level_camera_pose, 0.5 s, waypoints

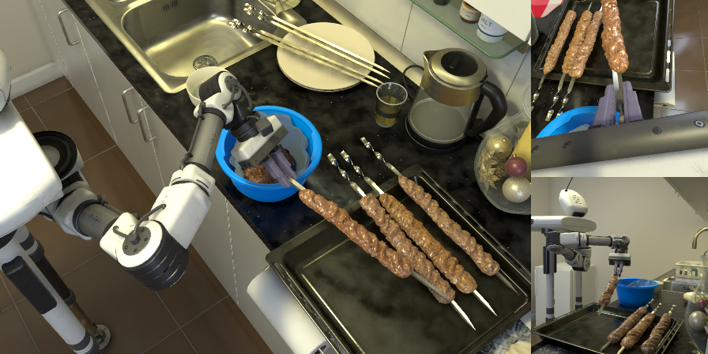R 41 956 672, 59 67 -45, -60 0 -80, 11. Camera 1130, 0 82 58, 100 1 0
R510739418559567455440500420011

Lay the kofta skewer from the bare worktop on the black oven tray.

R506744402553573457438499422000
